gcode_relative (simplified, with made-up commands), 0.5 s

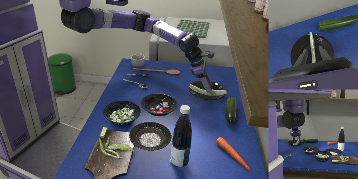R 896 258 51, 47 10 -88, 22 -98 1, 48. Camera 1119 -959 775, -40 75 -53, 88 47 -1

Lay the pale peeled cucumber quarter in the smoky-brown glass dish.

G91 G1 X-23.3 Y-5.6 Z63.0 A-0.4 B0.3 C0.0 S89.3
